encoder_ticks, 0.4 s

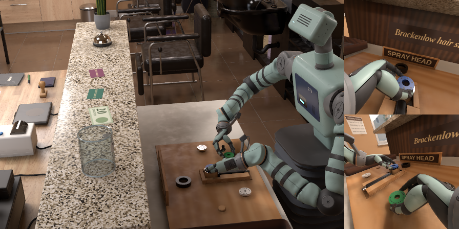R joints 21 55 -37 120 82 -34 46, 392 -88 809, -25 78 -58, 95 30 0, 23, tips 13 13 104, 13 61 105, 5 37 59. L joints 28 30 -40 120 16 -68 128, 498 35 840, 35 -75 -57, -91 -42 0, 23, tips 13 -13 104, 13 -61 106, 5 -37 55. Torso joints 201. Camera 950 1541 1853, -18 -88 -45, -98 21 -3
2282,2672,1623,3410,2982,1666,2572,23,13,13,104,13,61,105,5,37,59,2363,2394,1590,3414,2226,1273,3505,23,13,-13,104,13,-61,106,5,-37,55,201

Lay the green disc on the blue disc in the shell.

2293,2678,1630,3424,2976,1652,2605,8,13,21,103,14,55,104,5,37,56,2363,2393,1591,3416,2227,1270,3505,20,13,-14,104,13,-60,106,5,-37,55,201
